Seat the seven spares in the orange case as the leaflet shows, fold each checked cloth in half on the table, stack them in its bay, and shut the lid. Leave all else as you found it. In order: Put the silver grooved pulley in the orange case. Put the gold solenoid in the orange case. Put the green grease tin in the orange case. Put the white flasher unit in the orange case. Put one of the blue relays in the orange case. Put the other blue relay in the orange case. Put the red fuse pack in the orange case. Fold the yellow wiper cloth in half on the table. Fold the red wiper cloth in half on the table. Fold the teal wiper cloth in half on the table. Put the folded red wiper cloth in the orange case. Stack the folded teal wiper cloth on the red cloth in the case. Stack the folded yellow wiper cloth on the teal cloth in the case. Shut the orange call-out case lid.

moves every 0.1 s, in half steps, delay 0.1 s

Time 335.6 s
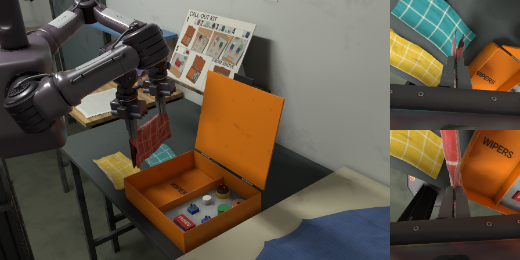C527 R438665568501600503590500457003e465570503 L460665613501600503590500457002e398572646

R492498477503530497500e500490487 L536498450503532497500
R496500476503528497500e494478487 L538498449503528497500
R500500475502526499500e498486482 L537498447503526497500e545492453
R509502470502522499500e508498472 L539500445503522497500
R519504462501518497500 L542502444503518497500
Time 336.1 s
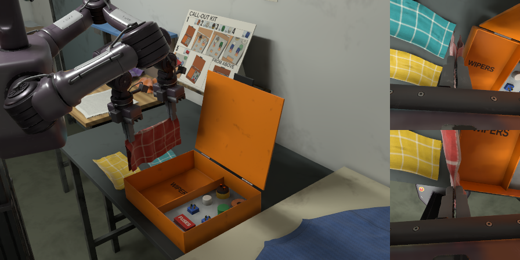C527 R437665562504600505575500434003e466568498 L470665600504600505575500434002e409570635

R524506458501514497500 L544506441503514497500
R528506457502512499500 L542506442503512497500
R528506457502512499500 L542504444503512495500
R528506457501512497500 L542506444503512495500
R527508459501510497500 L539508447501510497500
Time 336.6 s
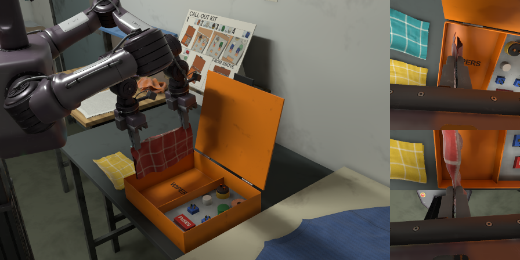C527 R444667552506600506565500424002e468569486 L482666584508599507565500424002e420571621

R527512461501508497500 L536512450501508497500
R527518461501506497500 L533518455503506495500
R526524464501504497500 L529524461
R525528466501502497500 L526528464501502497500
R523530467501500497500 L523530467501502497500
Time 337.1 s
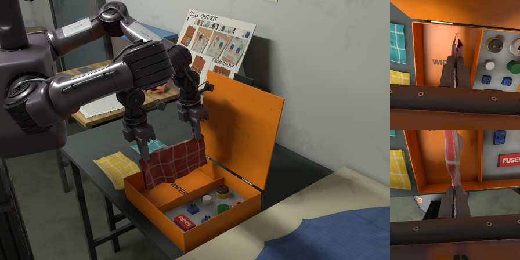C527 R452671541509599507560500420002e469573473 L492671571511599508560500420002e428576607

R521530468501500497500 L521530470503500495500
R520532472501500497500 L518532473
R516532478501500497500 L516534478503500495500
R513534481501500497500 L513532483
R507532489501500497500 L507532489503500495500
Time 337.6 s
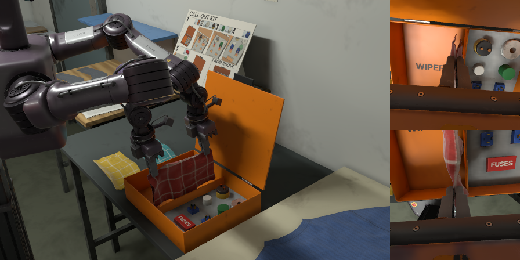C527 R458680532511599508560500420002e469579464 L498680562513599510560500420002e432584596

R501532496501500497500 L501532496
R493530504501500497500 L494530506503500497500
R487526513501500497500 L488526515503500497500e501524510
R484524520501500497500 L484524520
R480522523503500497500 L480524523501500497500
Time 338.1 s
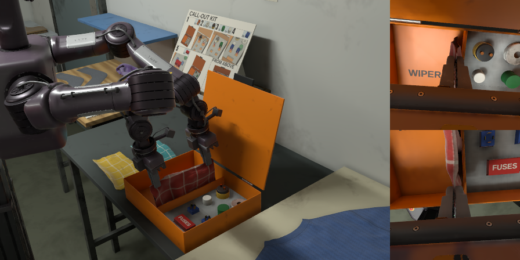C527 R458689532513599510560500420002e471584465 L499689562516598512560500420002e433590594

R479522524 L479522526
R478522522501502497500 L479522524503500497500
R480522522 L480522523503500495500
R480524523501500497500 L480524523
R479524524 L480524523501500497500
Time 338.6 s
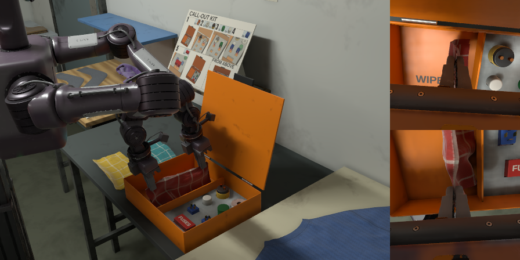C527 R454696538515598511559500420002e473590475 L494696568519597514560500420002e432592602

R479524524501500497500 L480524523503502497500
R480522523 L480522523
R480522522502500499500 L480522523501500497500
R482522521 L480522523501500497500
R482522521501500497500 L482524523503500497500
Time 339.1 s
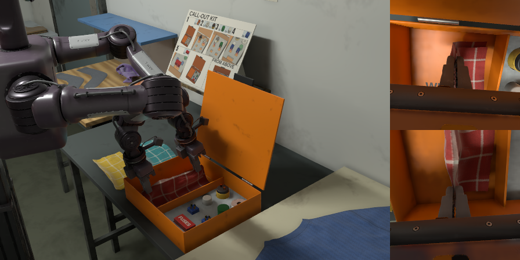C527 R449703545516598512560500420002e473596484 L489703574521597515559500420002e431594608

R482522521 L482524521e491526524
R482522521 L482522521501500497500e490528527
R479522520 L482522523501500497500
R481522519502500499500 L484520520501500497500
R486518515 L484518516501500497500
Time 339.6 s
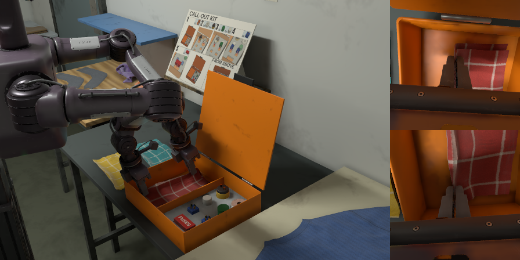C527 R445709551517598513560500420002e472602493 L485709580523596517560500420002e429599614

R489510510 L489510512
L496504506
L498500501
hold
hold
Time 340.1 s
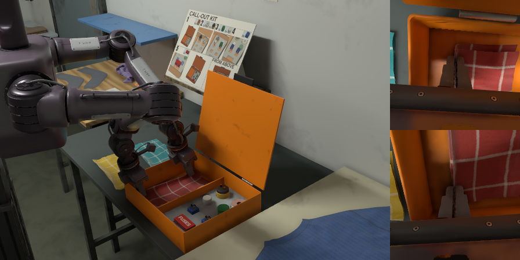C527 R443712553518597513560500420002e472604496 L483712583523596517560500420002e428600616

hold
R498498501499500498528 L500498500500500500528
hold
R497500499500500500500
hold
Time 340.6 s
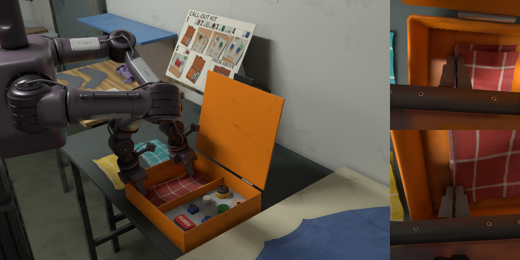C527 R443712553518597513560500420002e471604497 L483712583523596517560500420002e428600616

hold
hold
R498498501
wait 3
R497488499 L496488499
R497476499499500503500 L495476497499500503500
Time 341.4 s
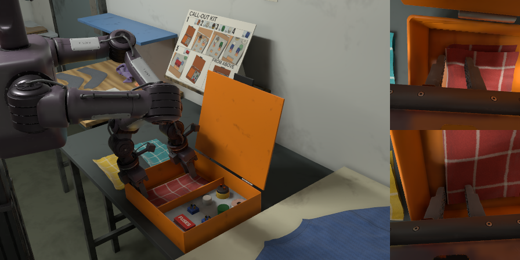C527 R443712553518597513560500420030e472605497 L483712583523596517560500420030e428600616

R497466497497500503500 L495464497497500505500
R497458497497500503500 L494456500496498506500
R497450497496498506500e506462492 L494450502496496506500
R497446497494496506500 L492446503494496508500
R497444497494492506500 L490444508492494509500
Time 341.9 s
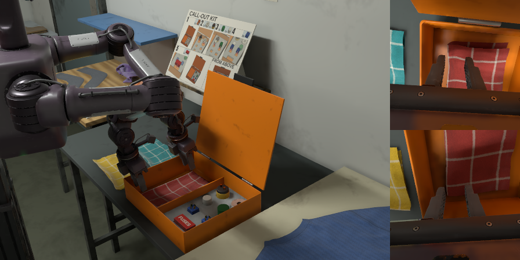C527 R442702553515598511560500420030e472598495 L482702583519597515561500421030e427594619

R497446499494490506500 L485446513492490509500
R495454504494486506500 L476454523494484508500
R492464507496480506504 L467464534494480508504e479480530
R488476515496474506500 L456476544494474506500e470486542
R484484522495470504500 L444484554495470504500e459492554
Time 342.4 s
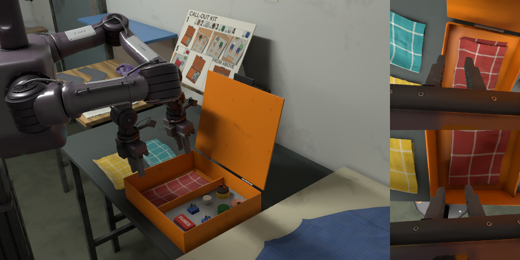C527 R442689553508599507570500428030e472589493 L477690588510599510570500428030e422587626

R482490527496468501500 L438492561495468504500e452500558
R482494529496466501500 L433494565495466504500e446500558
R485496530497464503500 L432496561495466504500
R487496532497466503500 L433496558495466504500
R490498533498466501500 L434498556495466504500
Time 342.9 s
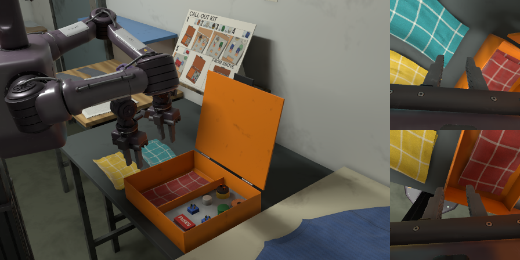C527 R438687561503600505588500453034e470587500 L461687605504600507588500453034e407586643

R495500535498466501500 L436498555494464502500
R502502537498466501500 L442502553496464501500
R509506539498466501500 L449506551498466501500
R516508541498466501500 L455508549498466501500e448506522
R518510542498464501500 L457510548498466501500
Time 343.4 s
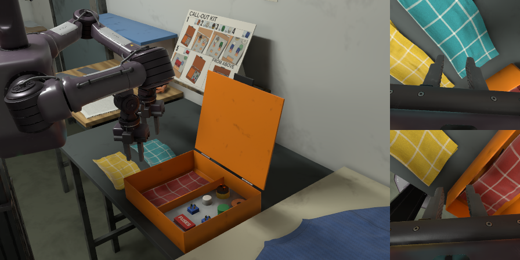C527 R438688571500600503599500484034e467586510 L445688621501600503599500485034e388588655

R520510546500464500500 L458510546498466501500
R518510549499466498500 L458512544498466501500
R518512549497466499500 L457512542498466501500
R516514549500466500500 L460514539500466500500
R517518545500468500500 L464518531500468500500
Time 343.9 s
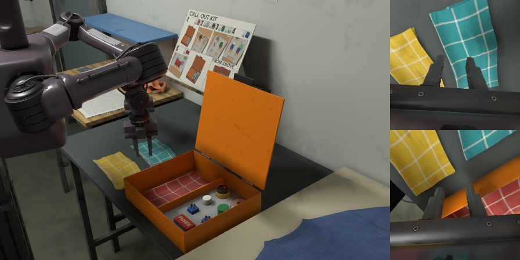C527 R443691585500600500598500518034e461586521 L434691634500600501598500518034e373591660

R520524540499470498500 L468524523500470500500
R517534532499474498500e479536532 L475534515500474500500
R516542524500478500500e485552524 L482542508500478500500
R517546520502480499500e489560516 L482546504500480500500
R516546518502480499500e485558518 L485544501500480500500
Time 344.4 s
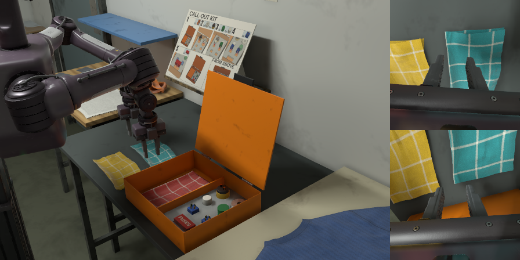C527 R449699595500600499590500543034e455593530 L427700641500600500590500543034e365595661

R510536511500484500500e482546516 L489536499500484500500
R504524507500490500500e485532511 L491524499500490500500e504514499
R501512504502496499500 L495512497
R500502500
hold
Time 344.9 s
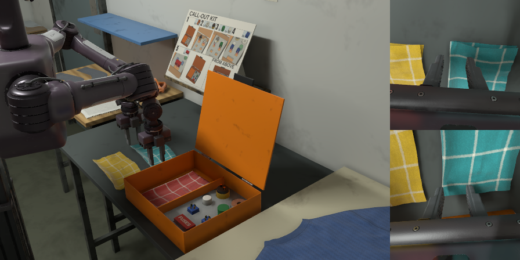C527 R452708599500600500584500554034e452604533 L424709641499600500584501554034e365599661

L499496498
R499498496
hold
R497500497 L499500498
R496506495502502499500 L499506498502502499500
R495512491503504501500 L501512497
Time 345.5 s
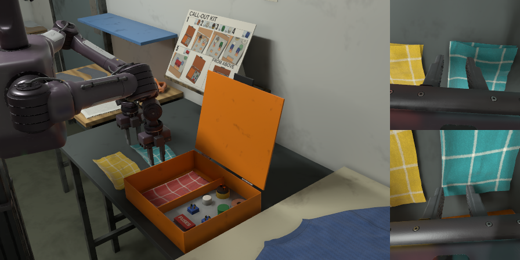C527 R452709599500600500584500554034e452604533 L424709641499600500584501554034e365599661

R494516489503504503500 L501516496500504500500
R492518490503504503500 L501518496499506498500
R491520491505506503500 L501518496499506498500
R491518492 L501516497
R496512493503504501500 L501512497500502500500
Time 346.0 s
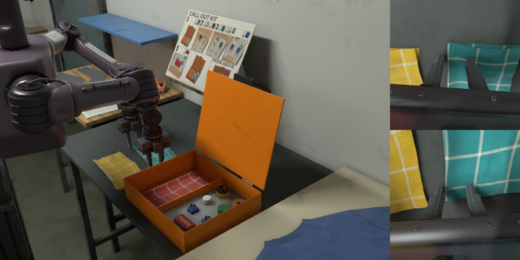C527 R450713597498600503587500550034e455607530 L425713641500600500587500550034e367601661

R496506495 L499506498
L499500498500502500500
hold
hold
hold
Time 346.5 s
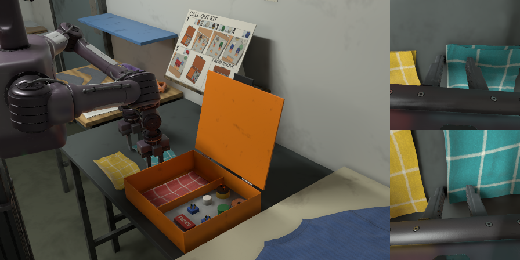C527 R449715597497600504587500549034e455608529 L425715641500600500587500549034e369601661

R499500496 L499500496
hold
L497500499
R502500499500500500466 L500500500502500499466
R507500502 L504500501
R507500502 L509498503
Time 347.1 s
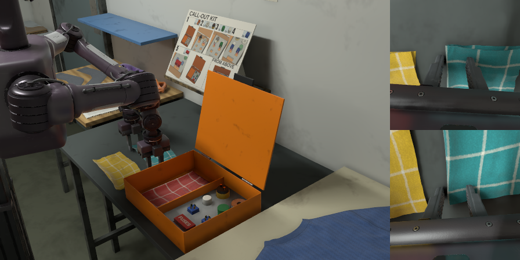C527 R450716597497600504587500549034e455608529 L425716641500600501587500549034e369602661

R509498503 L510498505
R507498502 L507498502
R504500499 L502500499
hold
hold
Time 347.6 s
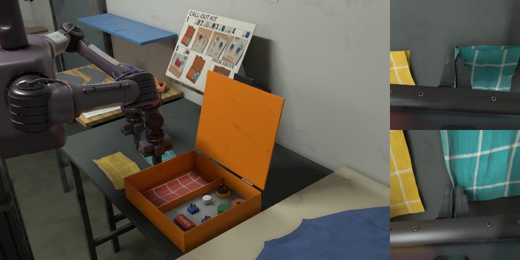C527 R451716598497600504587500549002e454609530 L427716642500600501587500549002e370602660

hold
R504490499 L502490499
R507478502499502498500 L505478503498502501500
R508466504 L510466505
R508460506 L513460506
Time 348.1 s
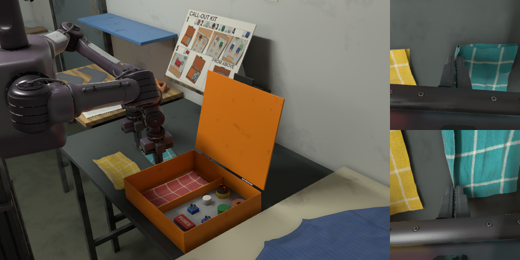C527 R453713599498600504588500548002e454607530 L428713643500600500588500548002e370601661

R512456504 L512456504
R512456504499500498500 L513456506
R509456503497502499500 L513456506
R507454502497504499500 L512454504500502500500
R503452495499506498500 L511452501500506500500
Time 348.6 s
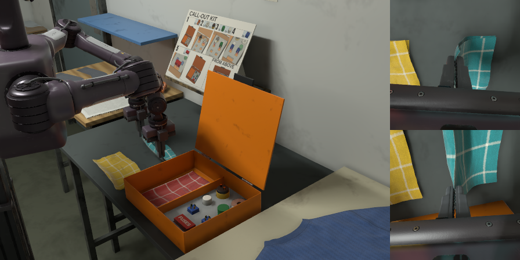C527 R456701601499600503588500547002e455601531 L432701645500600500588500548002e368598661

R496450489497510499500 L511448496500510500500e506480498
R492448482497512499500 L512446492500514500500e511478496
R487446479498514501500 L511446490501516502500
R485446475498518501500 L511446490501516502500
R485448473497520499500 L515448487502518499500
